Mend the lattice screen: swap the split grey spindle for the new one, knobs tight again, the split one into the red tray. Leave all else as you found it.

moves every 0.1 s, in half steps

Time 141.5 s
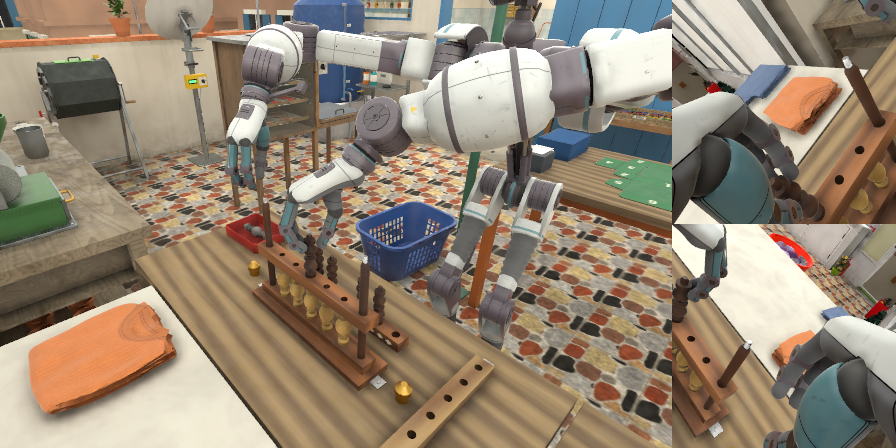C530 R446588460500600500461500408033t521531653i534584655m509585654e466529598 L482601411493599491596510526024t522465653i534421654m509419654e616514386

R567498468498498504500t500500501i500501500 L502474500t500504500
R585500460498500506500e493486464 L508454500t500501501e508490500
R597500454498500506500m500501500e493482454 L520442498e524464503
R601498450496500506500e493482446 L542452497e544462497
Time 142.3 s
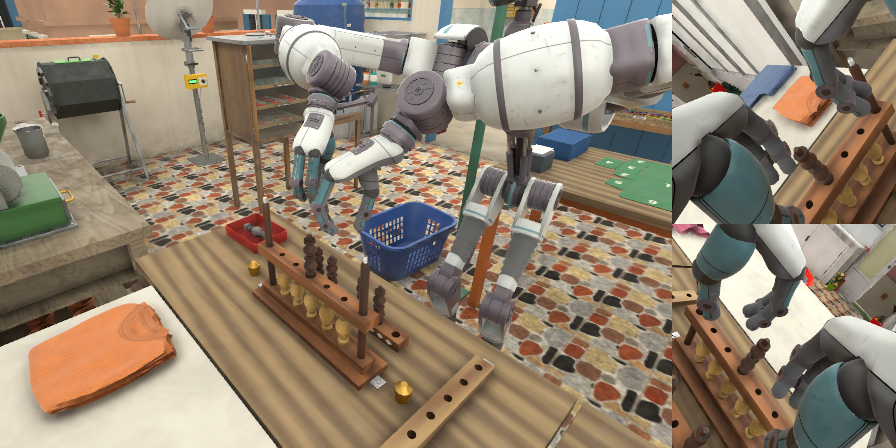C530 R483590441492600496461493408033t521531654i534585655m509585654e463524577 L501592410492599490596510526034t521469654i533415654m509415655e635508382

R557568473498500504500e493522446 L590560496502500498500
R528590487e495538462 L568580498e538520491
R510602496e495548478 L544596499e524558485
R500598500e494548486 L520594500e508574482
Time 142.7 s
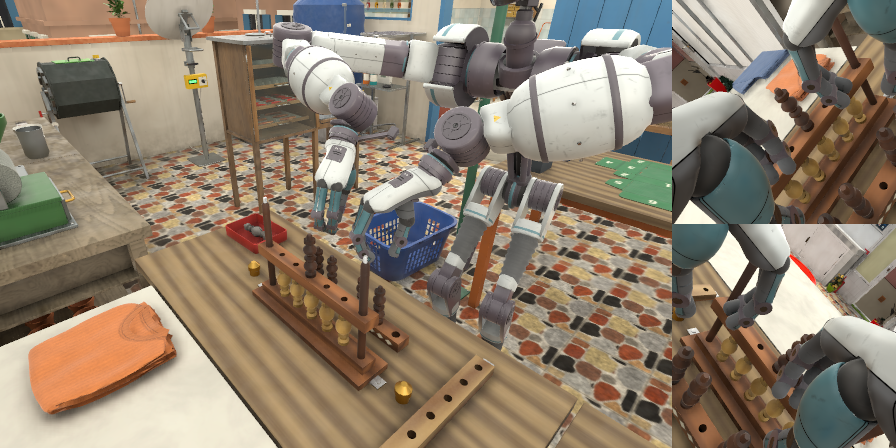C530 R491607436490599495461492408033t521531654i534585655m509585654e461531567 L516607409492599491596510526034t521469654i533415654m509415655e646516378

R500586500e496544490 L510588498500500498500e494564488
R500558500e498532494 L502558498
R502536502e498518498 L500536502
R502516502 L500518502
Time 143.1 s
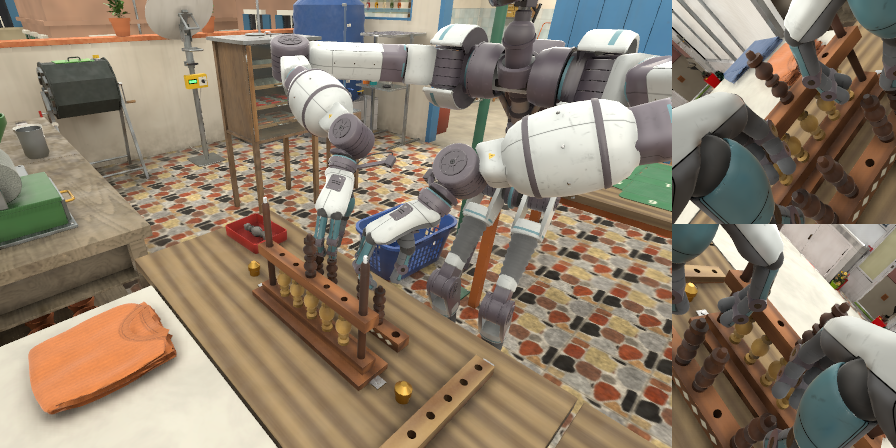C530 R491621436491599495461492408033t521531654i534585655m509585654e461538565 L517621408493599491596509526034t521469654i533415654m509415655e645526377

hold
L500500500
hold
R498502500t500502499i500498500m500499500 L500502500t500497500i500501500m500502500
R498508500t500504499i500499500 L500508500t500498500i501500500m500501500
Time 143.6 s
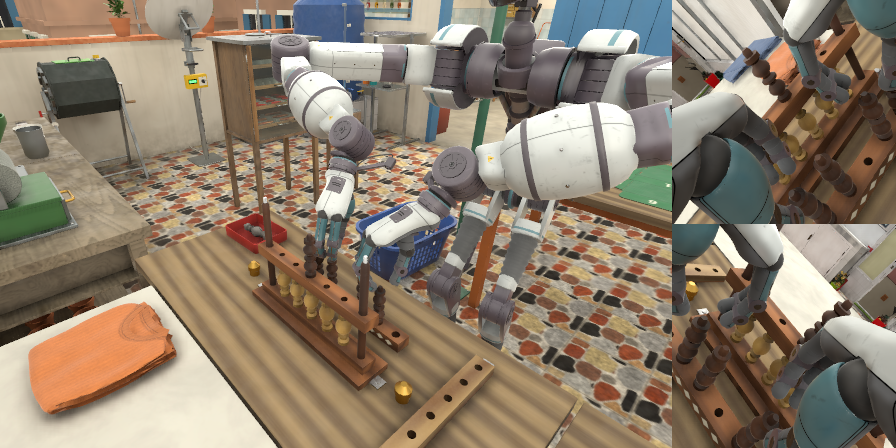C530 R491622436490599495461492408031t521532653i534584655m509585654e461538565 L517622408493599491596509526032t522468654i533415654m509416655e645527376

R500516500t500508498i500497499m500498499 L500516500t500494499i500502500m500502499
R500530498t500501500i500499500m500498500 L498528500t500499500i500501500m500501500
R498540496t500501500i500498500 L496538498t500498500i500504500m500503500
R498536496498500500500t500497501i500500501m500500501 L498536500t500497500i500504500m500504500
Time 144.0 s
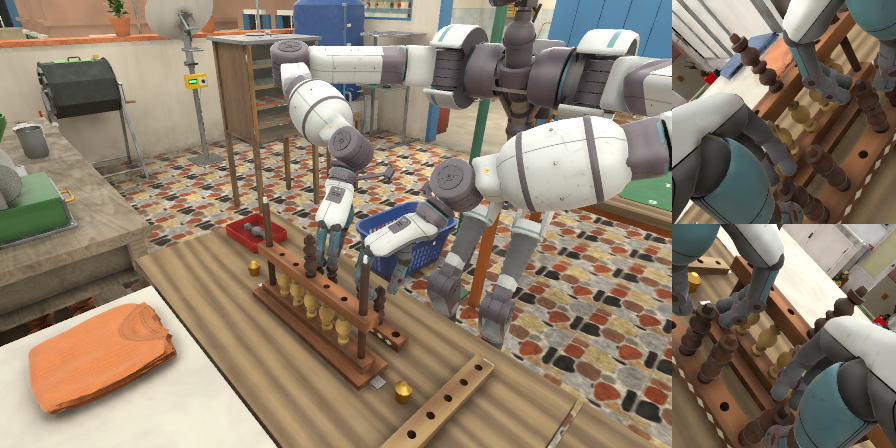C530 R490629436490599495461492408026t521536653i534582654m509583654e461542564 L517629408493599491596509526027t522465653i534418654m509418654e644531376

R500524498t500502500i500497500m500497500 L498522500t500495500i500504500m500505500e494508500
Rt500503500i500495500m500495500 L500508500i500505500m500504500e492498502
R500502500t500504500i500494500m500495500 Lt500496500i500504500m500504500e500500500
Rt500503500i500495500m500495500 L502504500500500498500t500496500i500505500m500505500
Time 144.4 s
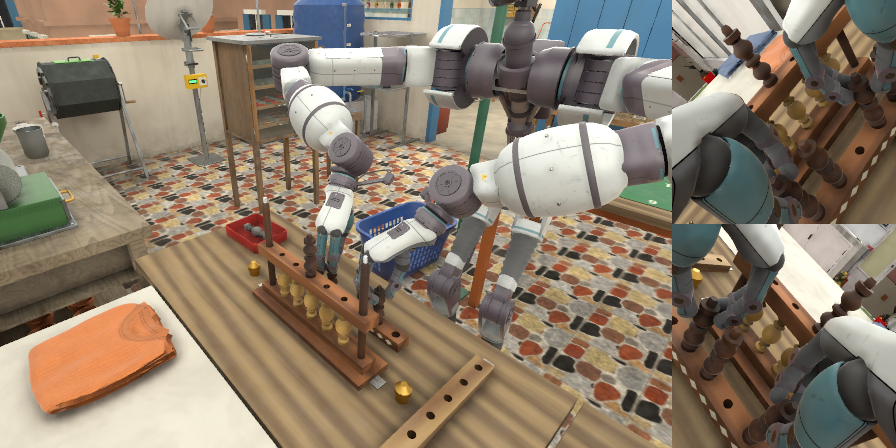C530 R490631436490599494461491408018t521539653i534577655m509578654e461544564 L517631408493599491596509526016t522460653i534423655m509423654e643533376

Rt500503500i500494500m500495500 Lt500496500i500505500
Rt500503500i500494500m500495500 L500502500t499500500i500502500m501500500
Rt500498500i500499500m500495500 Lt500495498m500501499
Rm500495500 Lt501489497i499503499m500504498
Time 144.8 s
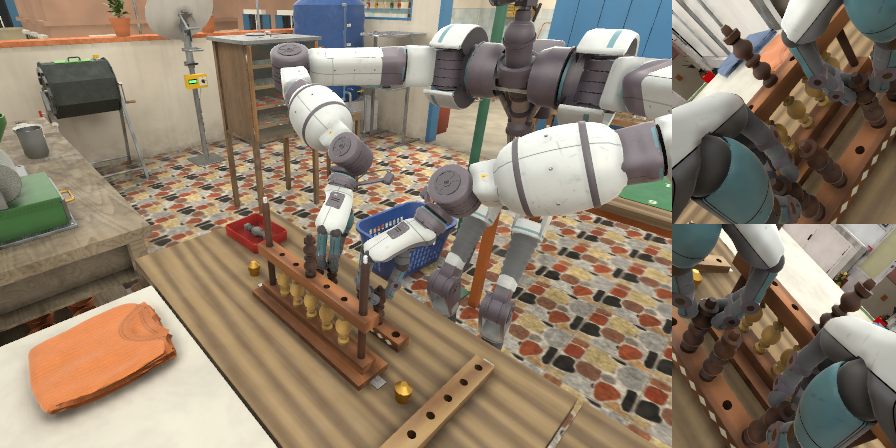C530 R490631436490599494461491408014t521538653i534573655m509572655e461544564 L517631408494599491596508526013t522459653i534425655m509425654e643532376

Rt501505499i499496499m500499499 Lt502486495i499506497m499506497
Rt501512497i499493498m500498498 Lt501487496
Rt501510498i499495499m500500499 Li499507498m499507498
R500498500t501510497i499494498m500497498 L500498500
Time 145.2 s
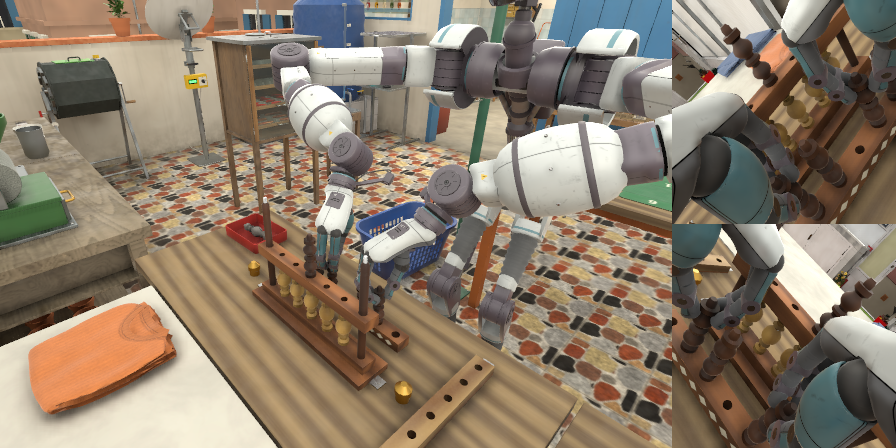C530 R490631436490599494461491408012t521540653i534572655m509572654e461544564 L517631408494599491596508526011t522456652i534426654m508425654e643533376

R500488500 L500488500
R500474500i499493498e500480502 L500472500m500507497
R500448500t501510498e500462506 L500448500
R500424500 L498424500
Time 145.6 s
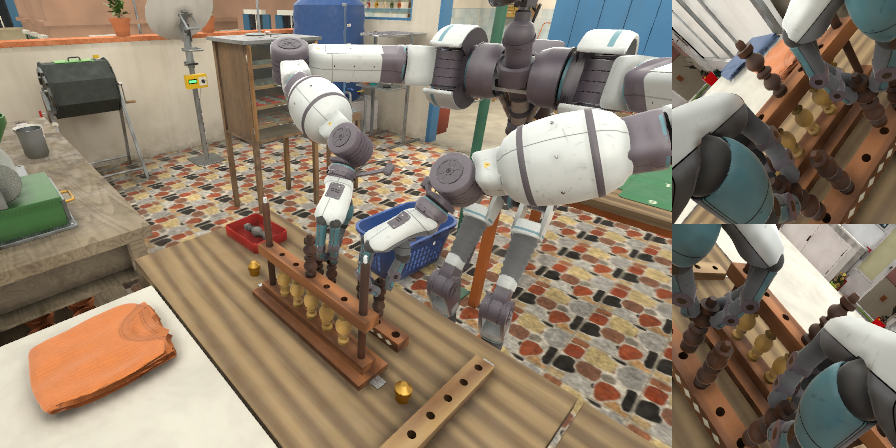C530 R490623435490599494461491408012t521540653i534572655m509573654e461540565 L517623408494599491596508526010t522457653i534426654m508426654e644529376

R492404494 L492404494
R480398484t502511497m499496498e504446504 L480396484e504430512
R463408467i498492497m499495498e506448492 L463406467e490430516
R447422453t502512497e506458482 L447422453e476446515
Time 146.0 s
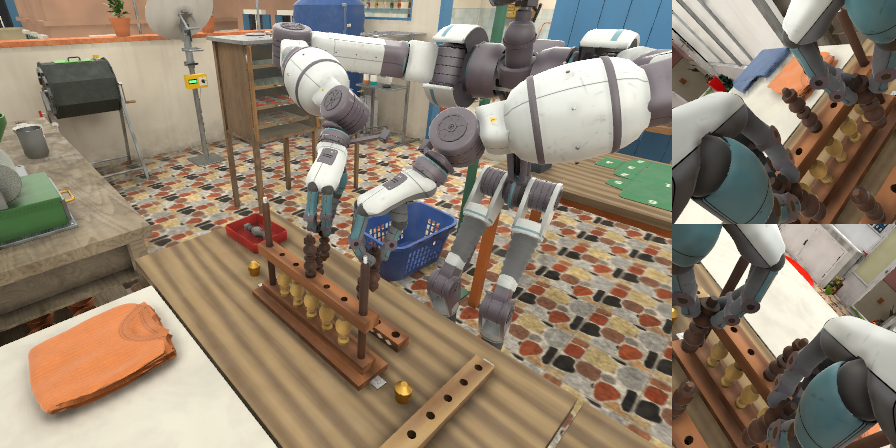C530 R485602431490599494461491408011t521541653i534572655m508572654e461529566 L511602404494599491596508526010t522457653i534426654m508426654e645515379

R435440442e505470474 L437440443502500500500e468464513
R435454442t502513496e505478470 L437454443e466476511
R449474455e503490474 L451474453e468492507
R465492469e502498480 L467492469e476502503
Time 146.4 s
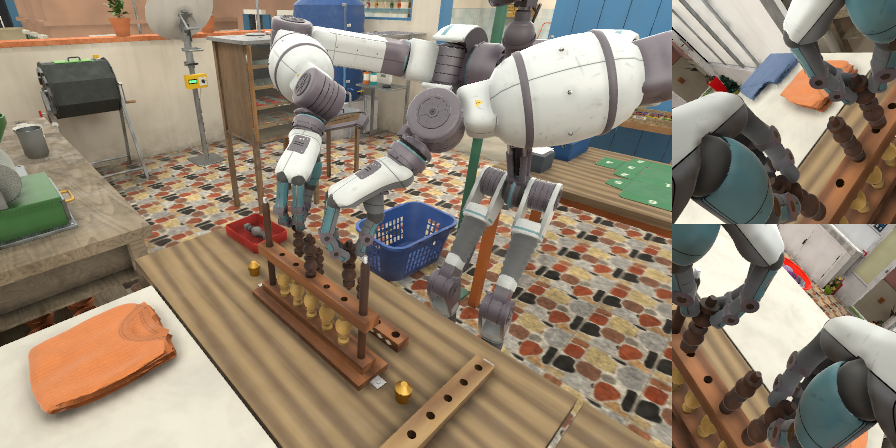C530 R474594421491599495461492408011t521541653i534572655m508572654e462524560 L500594394494600492596508526010t522457653i534426654m508426654e638510381

R480508484i498491497 L482508484e482506502
R494518494 L494520494
R500514500 L500514500
L500506500
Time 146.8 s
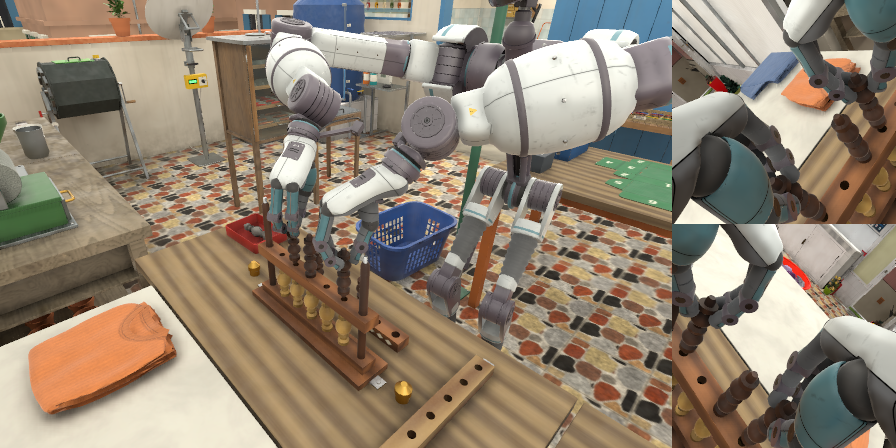C530 R471597419491599494461491408011t521541653i534573655m508572654e462526558 L498597392494599492596508526010t522457653i534426654m508426654e635512381

R500500500
hold
hold
R502502502498500500500 L504504502496500502500
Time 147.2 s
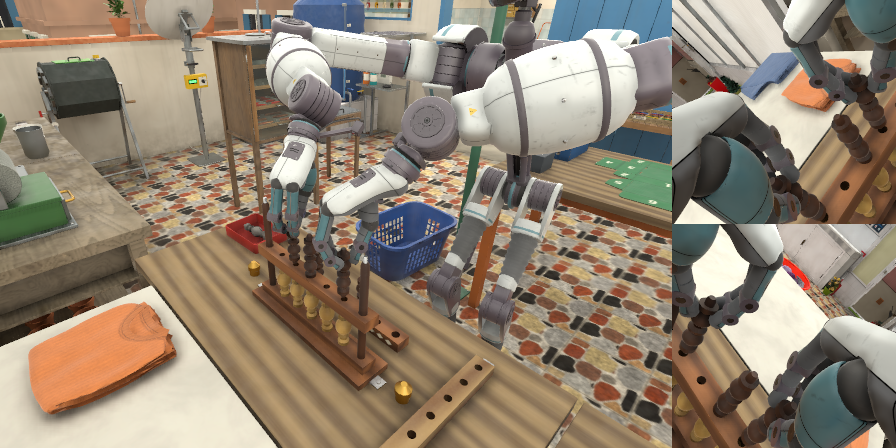C530 R471597419491599494461491408011t521541653i534573655m508572654e462526558 L498597392493599491596509526010t522457653i534426654m508426654e635512381

R506504504 L506506504494500504500
R504508504 L504510504
R502512502 L502512500
R500518500 L500518500
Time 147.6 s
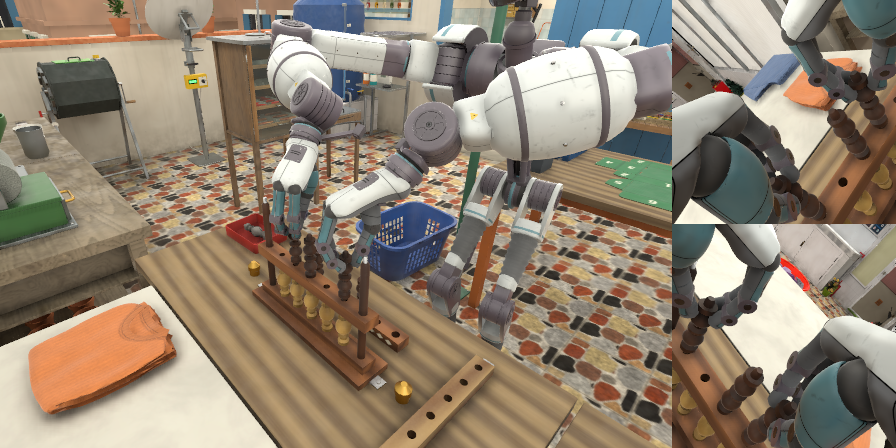C530 R472599420491599493461490408011t521541653i534573655m508572654e462527559 L499599392492599489596511526010t522457653i534426654m508426654e636513381

R500518500 L500520498
R500512500
L500502500
hold
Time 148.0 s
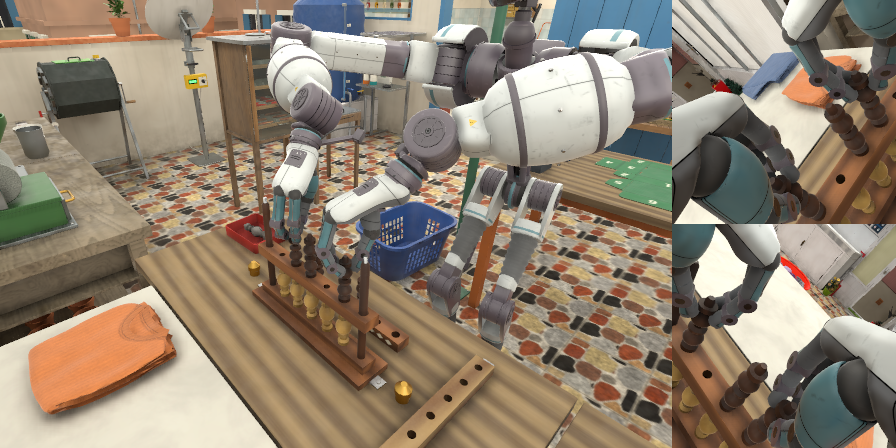C530 R472601420491599493461490408010t521541653i534573655m508572654e462528558 L498601392492599489596511526010t522457653i534426654m508426654e636515380

hold
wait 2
R500500500t501506498i499495498m500498499 Lt500494498i499503499m500504498
R500498500t501500500i500499500m500499500 L500500500t500501500i500501500m500501500
Rt500499500i500501500m500501500 Li500499500m500499500
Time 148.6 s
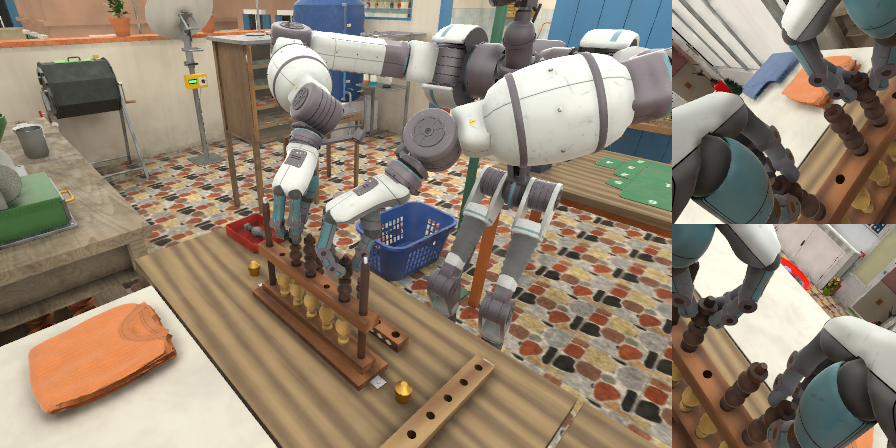C530 R472601420491599493461490408012t521540653i534573655m508572654e462528558 L498601392492599489596511526012t522458653i534426654m508426655e636515380

hold
Rt500499500i500501500m500502500 Lt500501500i500498500m500498500
Ri500501500m500502500
Rt500495500i500505500m500506500 Lt500505500i500494500m500495500
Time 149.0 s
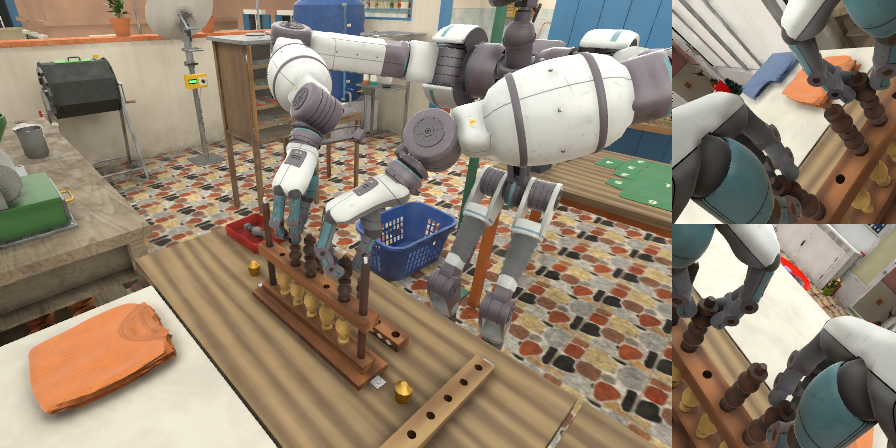C530 R472601420491599493461490408016t521539653i534575655m508574654e462528558 L498601392492599489596511526016t522459653i534424655m508423655e636515380

R500498500t500490500i500512499m500509500 L500498500t500510500i500490500m500490500
R500488500m500509500 L500488500m500492500
R500474500t500496500i500506499 L500474502i500496500e500478506
R502452504i500501500m501503500e502474508 L502450504
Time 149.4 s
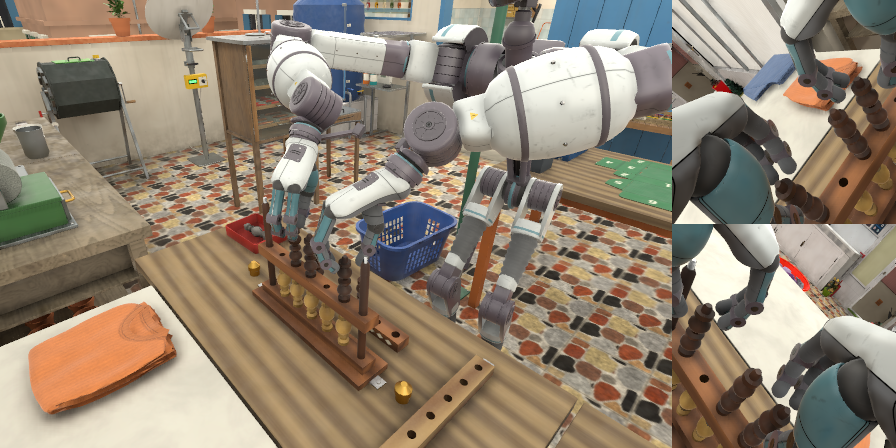C530 R472598420491599493461490408034t521530653i534586654m508584654e462527559 L498599392492599489596511526033t522468653i534415655m509415655e636513381

R504436512t500501500e504466516 L504434512e506476506
R511440528e503470528 L511438528e512468508
R519464544e501484542 L519464544502500498500
R527494565e499500558 L525490565t500500501
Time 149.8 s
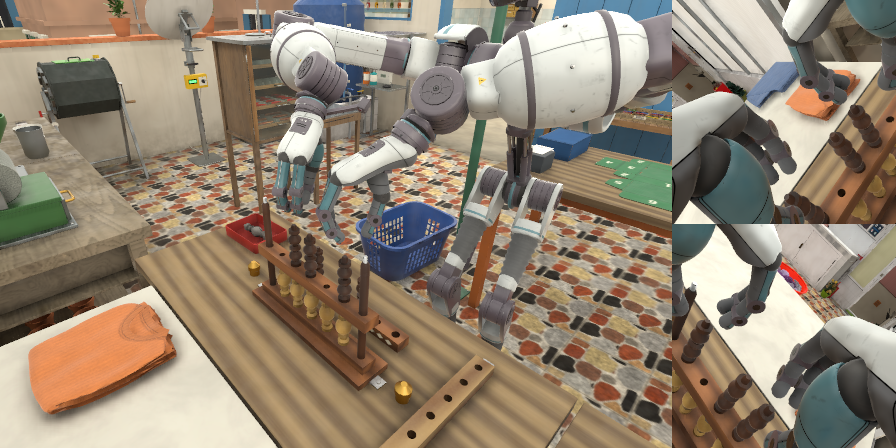C530 R475586427490599493461490408034t521531653i534585654m509585654e463522565 L502587399492599489596510526034t522469653i534415655m509414655e639506382

R530526579502500500500e499512562 L528524581502500498500
R532556579 L528554581502500498500
R528574569 L526574571
R521594550 L521594550e478552489
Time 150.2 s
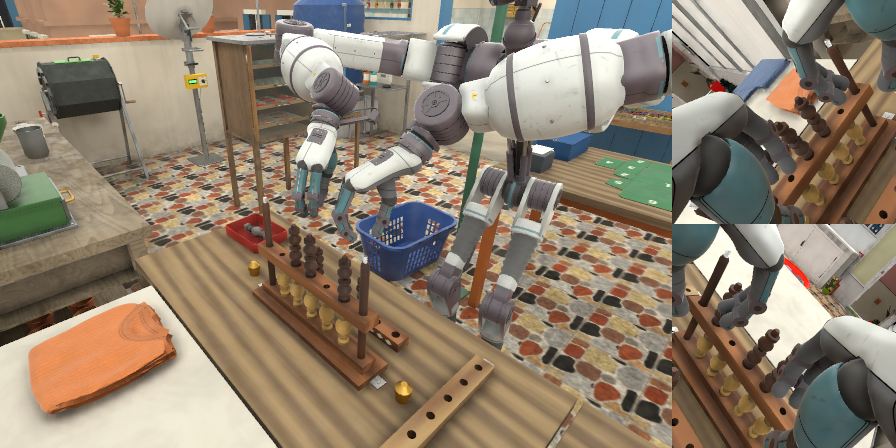C530 R482599443490599494461490408034t521531653i534585654m509585654e462527578 L508599415493599490596510526034t521469654i534415655m509414655e638510381

R513600530e496542514 L511600530e476554489
R506596514e496538496 L506598514e478558487
R502584504e496532490 L502584504e482554490
R502560500e498526486 L500558500
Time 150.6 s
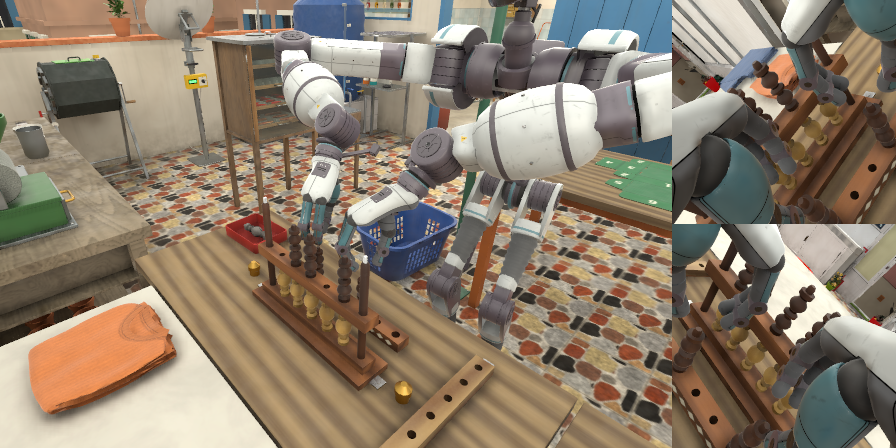C530 R483619445490599494461491408034t521531653i534585654m509585654e461536579 L509619418493599491596509526034t521469654i534415655m509414655e633521379

R502536500e498518494 L502536500
R500512500e500506496 L502514500500500500500
Re500504500
hold
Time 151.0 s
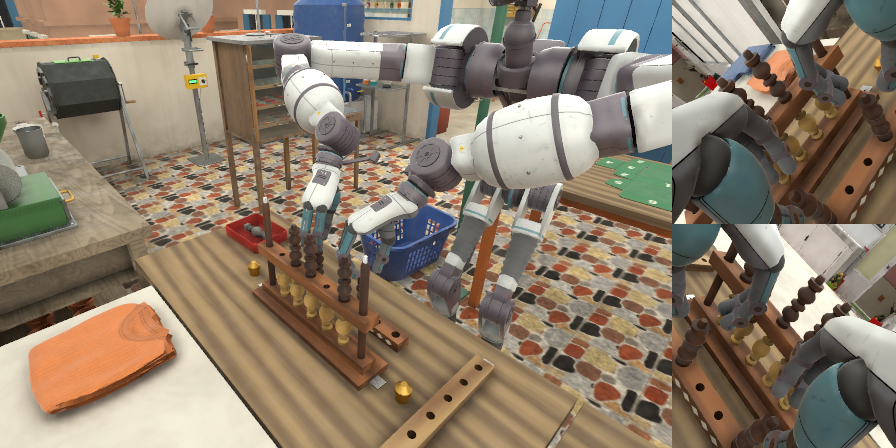C530 R483621445490599494461491408034t521531653i534585654m509585654e461538578 L509621418493599491596509526034t521469654i534415655m509414655e633524379

hold
R500510500t500501500i500499500m500499500 L498508498t500497500i500502500m501502500
R500518500t501500500i499500500m500501500 L498518498i499501500m500501500
R498532500t501504500i500498500m500499500 L498532500t500493499i499503500m500503499
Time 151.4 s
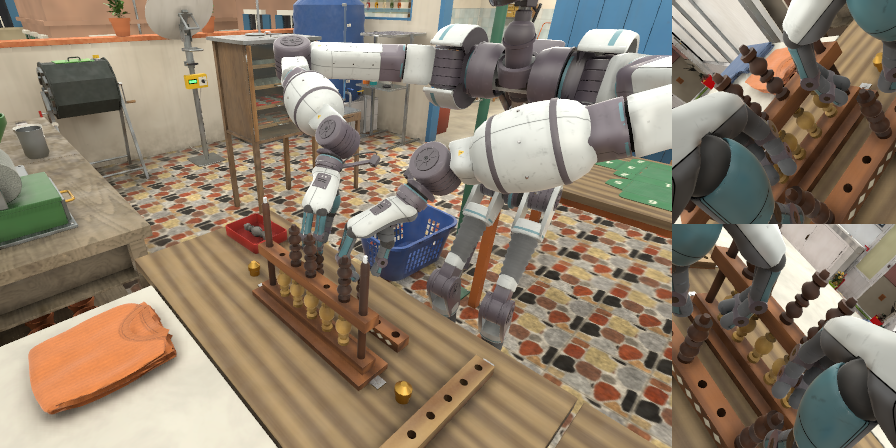C530 R483624445490599494461491408033t522531653i533585654m509585654e461539578 L509624418493599491596509526030t522466654i534416654m509416655e632526379

R496540498t500501500i500499500 L498540500t500498500i500502500m500503500
R498538500502500500500t500503500i500496500m500496500 L498536498t500496500i500505500m500505500
R498524500t499503500i500496500m500496500 L498524498t500496500i500505500m500504500
R500510500i500496500m500496500 L500510500t500495500i500505500m500505500
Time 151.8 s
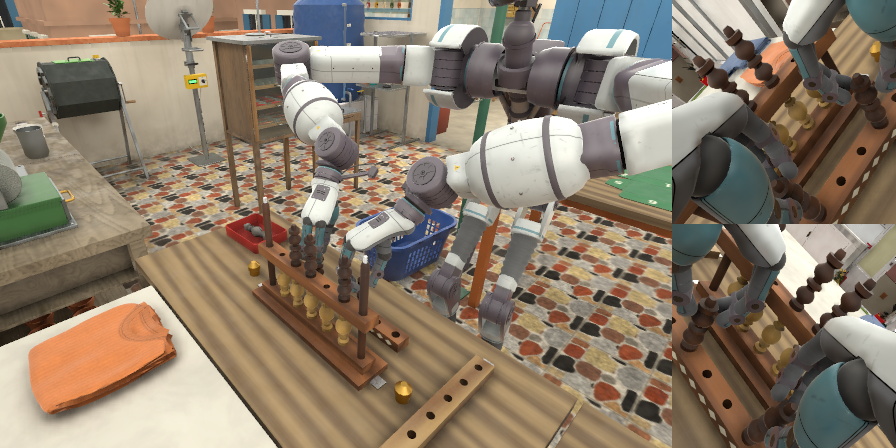C530 R482631445490599495461492408025t521535653i534581654m509581654e461543576 L508631418493599491596509526019t522461653i533422655m509421654e631532378

Rt500503500i500496500m500496500 Lt500496500i500505500m500505500
Rt500503500i500496500m500496500 Lt500496500i500505500m500505500
Rt500503500i500496500m500496500 Lt499500500i500505500m500505500
Rt500503500i500495500m500496500 Lt500497499i500501499m500501499
